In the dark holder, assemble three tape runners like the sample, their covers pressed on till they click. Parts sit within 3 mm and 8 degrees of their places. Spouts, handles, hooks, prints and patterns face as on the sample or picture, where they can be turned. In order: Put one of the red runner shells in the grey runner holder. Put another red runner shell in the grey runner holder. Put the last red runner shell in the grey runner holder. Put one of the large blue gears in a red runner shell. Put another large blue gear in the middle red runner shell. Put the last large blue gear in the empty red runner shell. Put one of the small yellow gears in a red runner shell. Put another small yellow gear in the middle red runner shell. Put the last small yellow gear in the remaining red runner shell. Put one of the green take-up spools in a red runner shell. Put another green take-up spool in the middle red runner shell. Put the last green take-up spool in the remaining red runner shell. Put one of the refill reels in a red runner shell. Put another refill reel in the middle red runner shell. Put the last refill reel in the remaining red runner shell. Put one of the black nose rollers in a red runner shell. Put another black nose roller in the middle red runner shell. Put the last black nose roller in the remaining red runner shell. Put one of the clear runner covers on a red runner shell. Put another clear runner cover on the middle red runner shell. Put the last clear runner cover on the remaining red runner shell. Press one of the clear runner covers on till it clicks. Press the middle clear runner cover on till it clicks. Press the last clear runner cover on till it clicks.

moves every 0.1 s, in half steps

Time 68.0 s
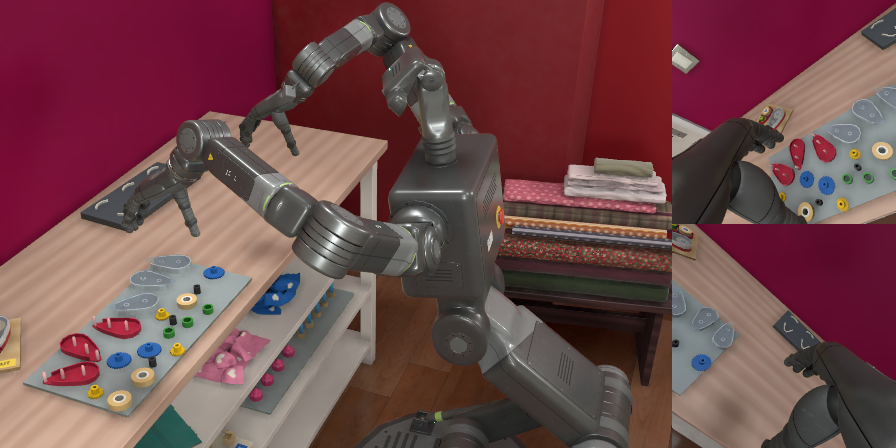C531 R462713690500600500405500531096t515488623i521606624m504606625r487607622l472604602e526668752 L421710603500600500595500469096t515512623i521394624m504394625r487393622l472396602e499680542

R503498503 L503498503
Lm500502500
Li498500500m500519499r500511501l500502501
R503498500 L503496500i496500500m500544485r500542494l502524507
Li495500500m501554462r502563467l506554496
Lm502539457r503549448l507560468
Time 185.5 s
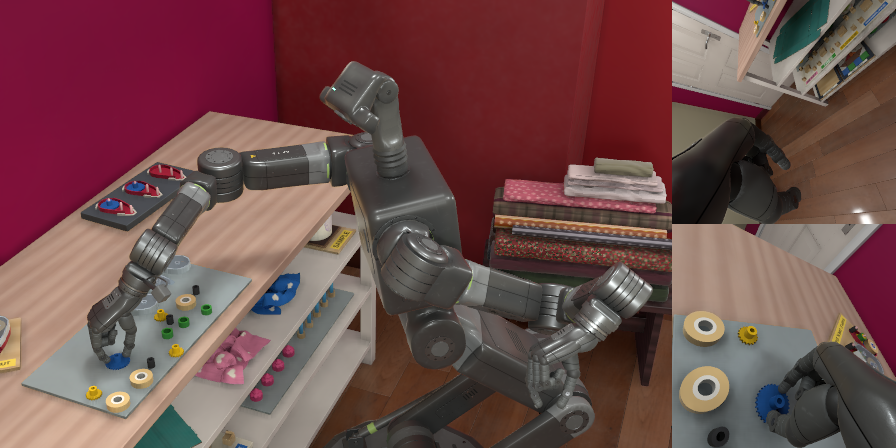C531 R392775591500600500411500454012t515528625i515566626m507544574r490540566l479539560e436723679 L589757537496591459600500491012t515473624i516435626m507456574r490460566l479461559e605761607

Rt500504500i500496500
Rt500506500i501494500
Rt500506500i501493500
Rt500505500i501494500
Rt500501500i500497500
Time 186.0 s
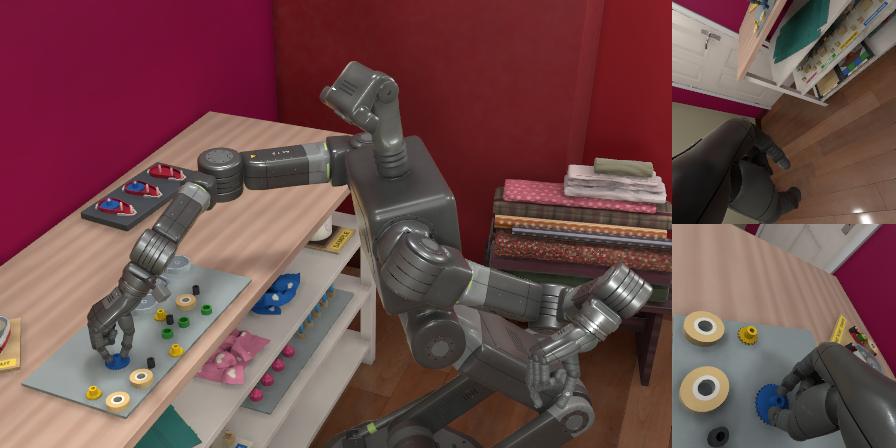C531 R392775591500600500411500454004t515533625i516560626m507544574r490540566l479539560e436723679 L589757537496591459600500491012t515473624i516435626m507456574r490460566l479461559e605761607

Rt500505498i500494498m500500499r500500499l500500499
Rt500506497i501494497m500500497r500500497l501500497
R499490501t500509498i501492498
R499478501i501493498m500500497r500500497l501500497e500482500
R499462504m500500497r500500497e500474503
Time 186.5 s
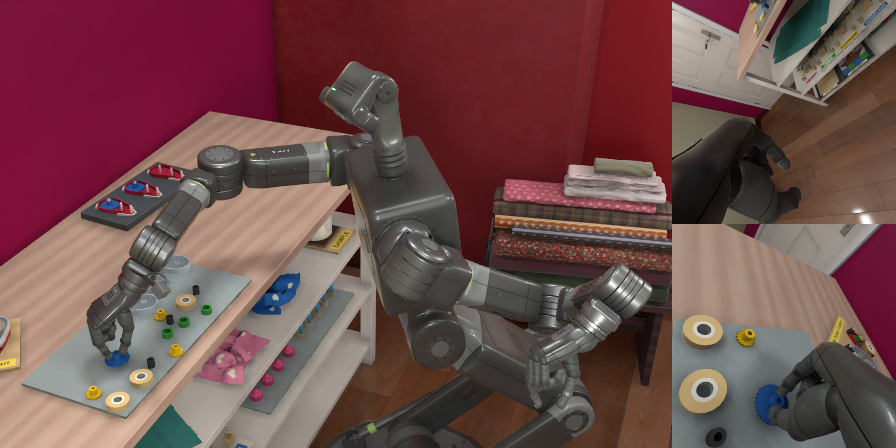C531 R391773591500600500411500454002t515534625i516559626m507544571r490540562l479539556e436722679 L589757537496591459600500491012t515473624i516435626m507456574r490460566l479461559e605761607

R498454511t501507498m500500497l500500498e499472510
R496450531
R493456556499502499500t501506498i501494498m500500498r499501498l500501499
R490470583499504499500r499501499
R489484603e491488597
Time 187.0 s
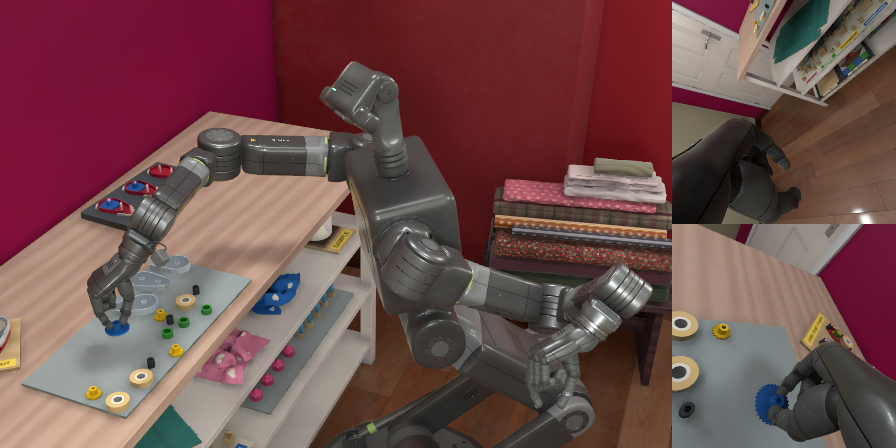C531 R391763604500600500410500455003t515534624i516559626m507544567r490541560l479540554e434716689 L589757537496591459600500491012t515473624i516435626m507456574r490460566l479461559e605761607

R488494615501502499500e497492608
R488496621501504499500e503496607
R491500621e510502608
R491500618500502500500e517502607
R489500617500502500500e524504602
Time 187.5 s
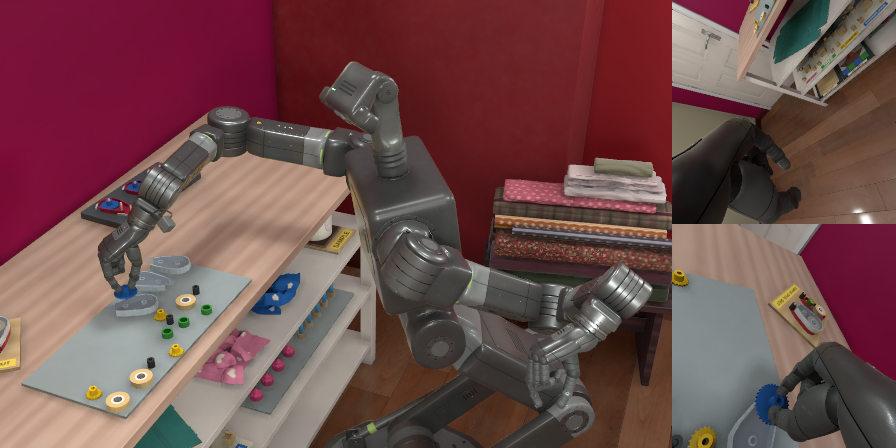C531 R388762634500600500409499458003t515534624i516559626m507544567r490541560l479540554e436715717 L589757537496591459600500491012t515473624i516435626m507456574r490460566l479461559e605761607

R488500618e531506600
R488500618501504499500e535508593
R488500621e540506590
R488500618e546506587
R489500617500502500500e551506584
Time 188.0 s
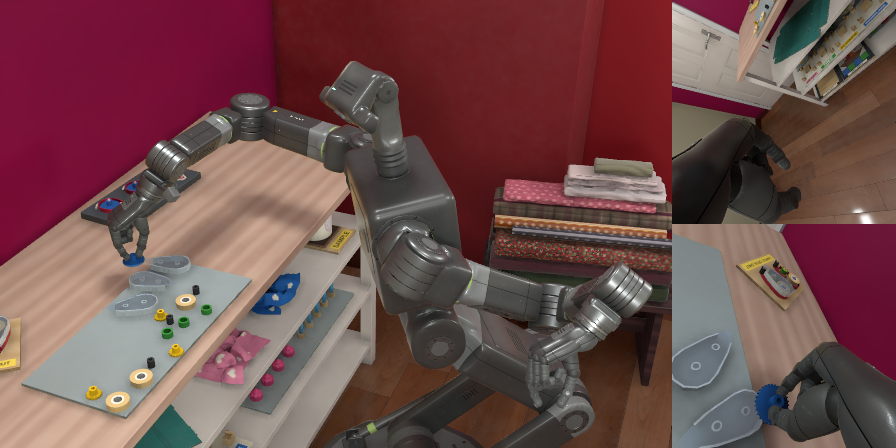C531 R386762664500600500409500460003t515534624i516559626m507544567r490541560l479540554e446717741 L589757537496591459600500491012t515473624i516435626m507456574r490460566l479461559e605761607

R488500615500504500500e554510578
R489500617e555510571
R488500618501502499500e556508563
R488500618501504499500e557508559
R488500615e552508550
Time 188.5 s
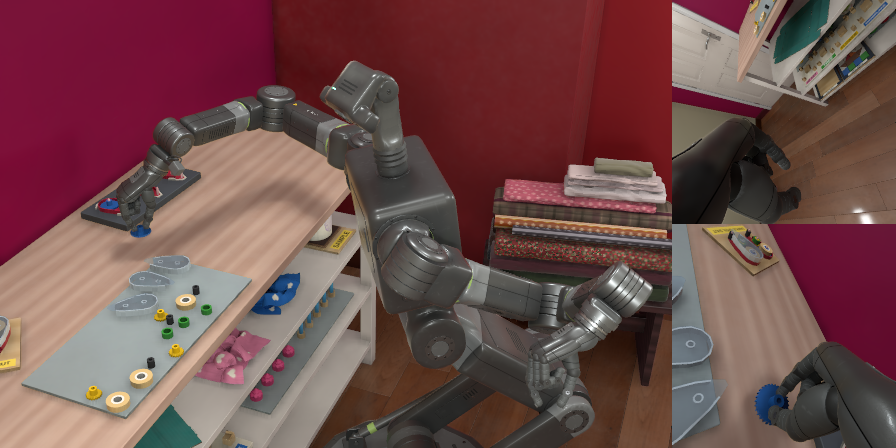C531 R384762695500600500407500462003t515534624i516559626m507544567r490541560l479540554e460719759 L589757537496591459600500491012t515473624i516435626m507456574r490460566l479461559e605761607

R488502615e555506547
R488498615500502500500
R489500617500504500500
R489502617500504500500
R488500615500504500500
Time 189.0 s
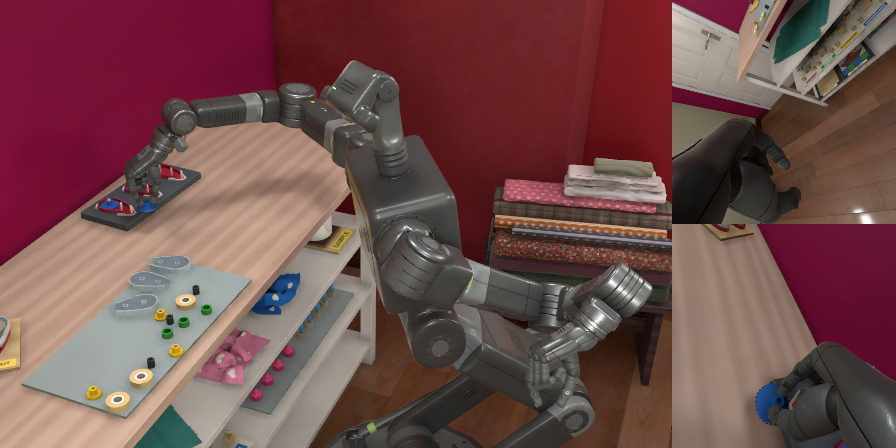C531 R382762725500600500406500465003t515534624i516559626m507544567r490541560l479540554e472721768 L589757537496591459600500491012t515473624i516435626m507456574r490460566l479461559e605761607

R488500615
R488498615
R489498617501502499500t500506498
R489498617500504500500t500507498i501493498
R489500617501504501500e507498504
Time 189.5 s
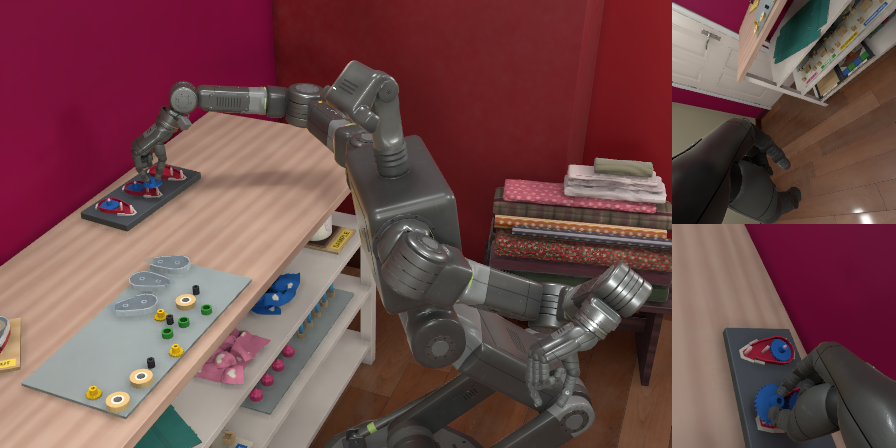C531 R380762755500600499406500467002t515534624i516559626m507544567r490541560l479540554e477723771 L589757537496591459600500491012t515473624i516435626m507456574r490460566l479461559e605761607

R489502617501504501500m500500499r500501499l500500499e493494499
R488502615
R488504610501502499500
R490508595501502499500
R493506577501504501500
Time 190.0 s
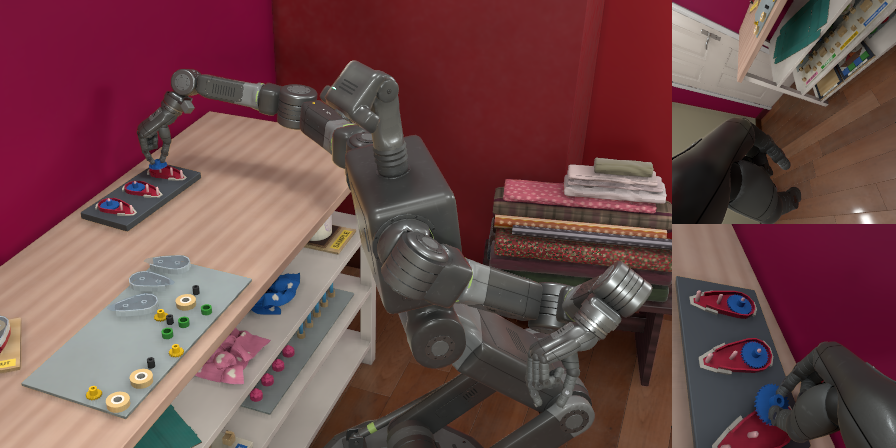C531 R377764782500600499405500469002t515534624i516559626m507544567r490542559l478540554e472722768 L589757537496591459600500491012t515473624i516435626m507456574r490460566l479461559e605761607

R496504550
R497502524
R496502507
hold
R499498499
hold
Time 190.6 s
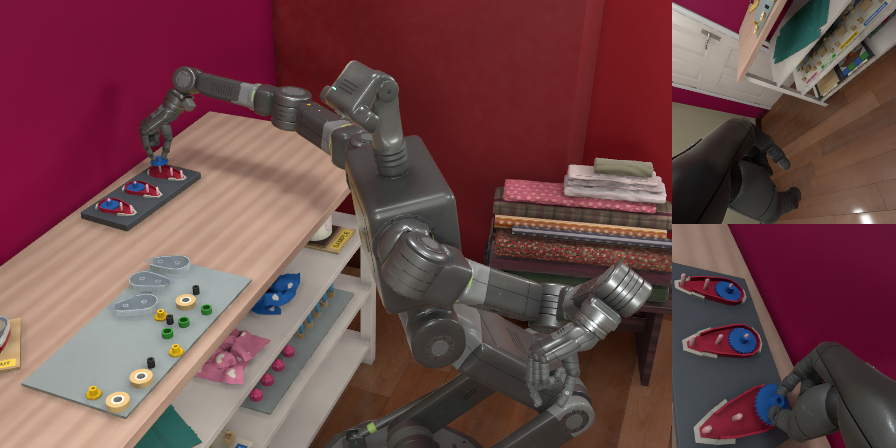C531 R377765788500600500405500470002t515534624i516559626m507544567r490542559l478540554e469722766 L589757537496591459600500491012t515473624i516435626m507456574r490460566l479461559e605761606

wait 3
R497498495
hold
R498498496
hold
hold
R499502499
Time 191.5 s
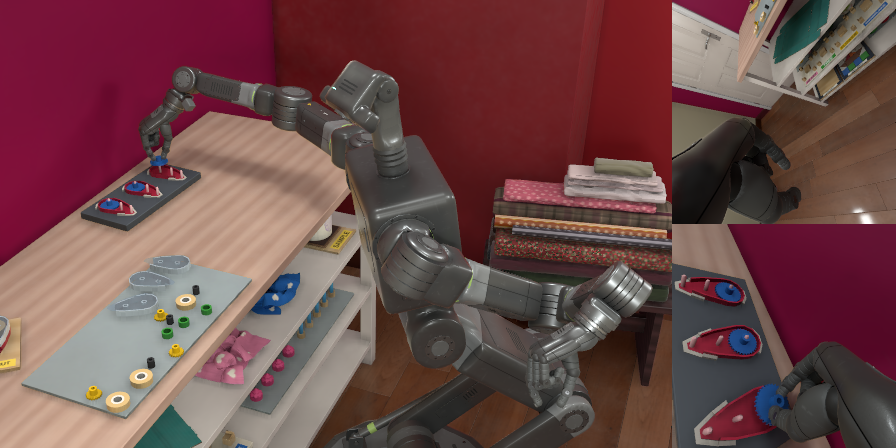C531 R377764787500600500405500470002t515534624i516559626m507544567r490542559l478540554e469722766 L589757537496591459600500491012t515473624i516435626m507456574r490460566l479461559e605761607

R499504499
R499506499
R499508499
R499508499
R499508499
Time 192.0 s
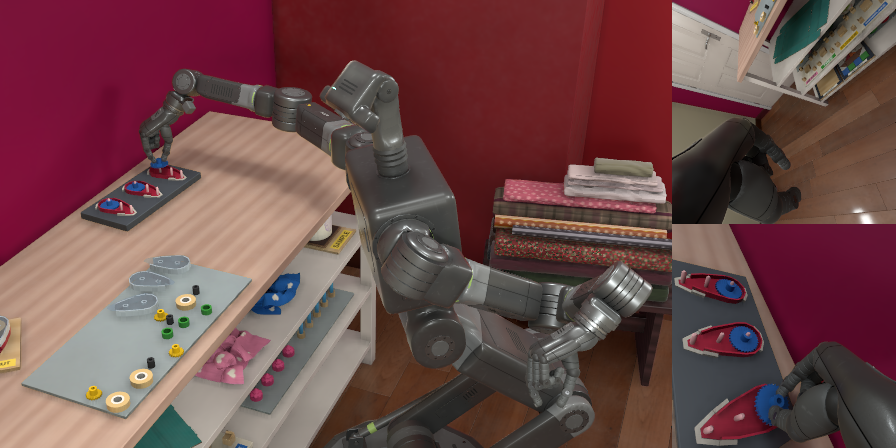C531 R377766787500600500405500470002t515534624i516559626m507544567r490542559l478540554e469723766 L589757537496591459600500491012t515473624i516435626m507456574r490460566l479461559e605761607

R500512497
R500516497
R499518499
R499518499
R499516499
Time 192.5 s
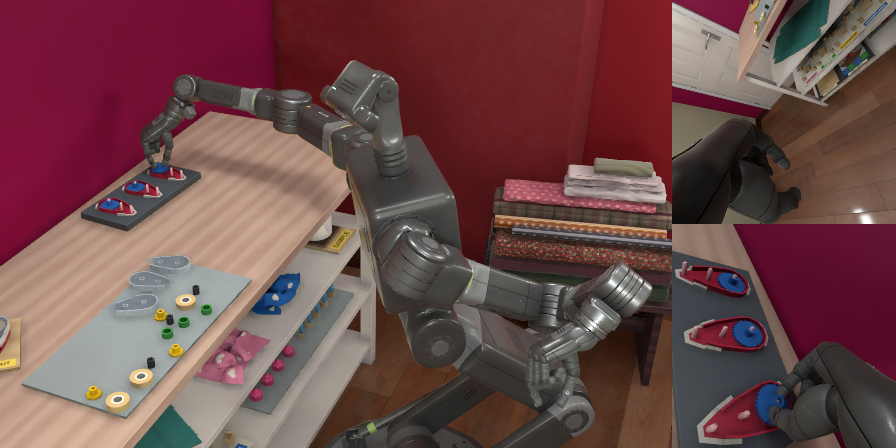C531 R377771787500600500405500470002t515534624i516559626m507544567r490542559l478540554e469725767 L589757537496591459600500491012t515473624i516435626m507456574r490460566l479461559e605761607

R500510497
hold
hold
hold
Rt501503499i501496499
Rt501500500i500499500
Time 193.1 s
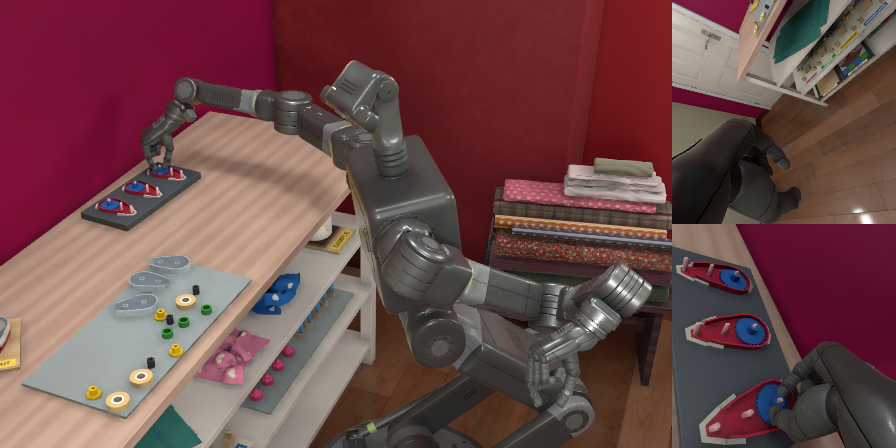C531 R377772787500600500405500470003t515533624i516559626m507544567r490542559l478540554e470725767 L589757537496591459600500491012t515473624i516435626m507456574r490460566l479461559e605761607

Rt500499500i500501500
Rt500498500i500502500
Rt500498500i500502500
Rt500497500i500503500
Rt500498500i499504500
hold
Ri499501500
hold
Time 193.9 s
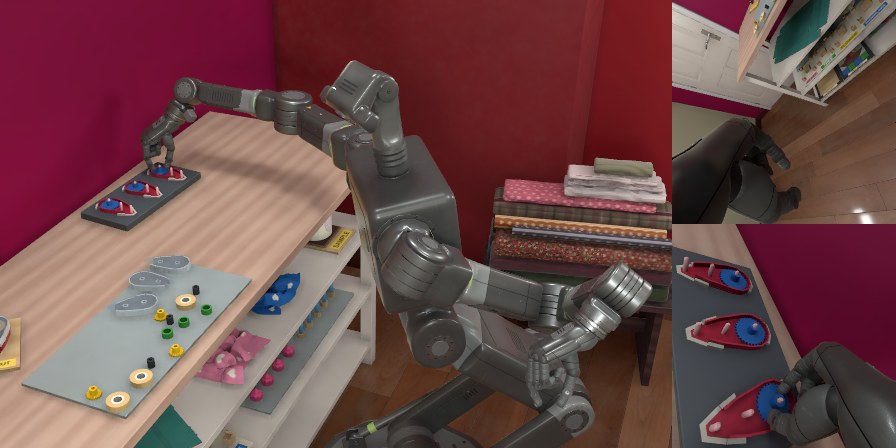C531 R377772787500600500405500470009t515530624i515564626m507544567r490542559l478540554e470725767 L589757537496591459600500491012t515473624i516435626m507456574r490460566l479461559e605761606

R499494499
R499484499
R498472496t500498500i500502500m500500502r500500502l500500502
R498462493m500501503l501498503
R502462480m499501504l501498503
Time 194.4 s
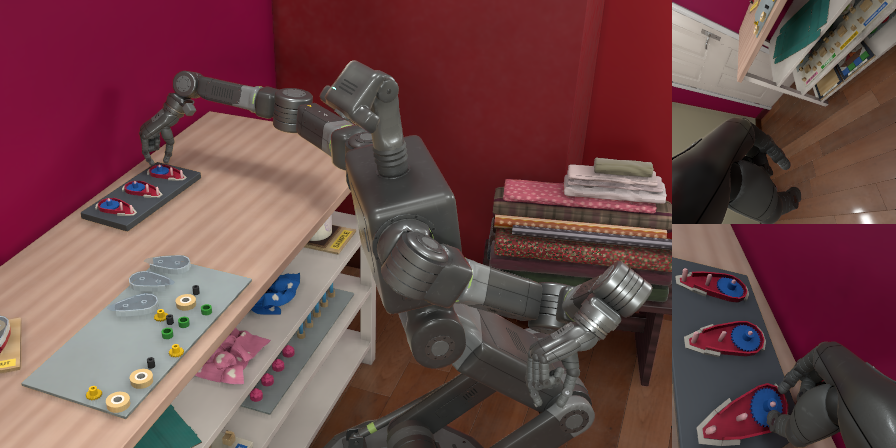C531 R377766787500600500405500470012t515528624i515566626m507545569r490542561l479539556e470724767 L589757537496591459600500491012t515473624i516435626m507456574r490460566l479461559e605761607

R508468459r500500502l501499503e528484520
R513478434m500500502
R519488410i500499499m500500502r500500502
R524496392r500500502l500500501
R525500385m500500502l500500501
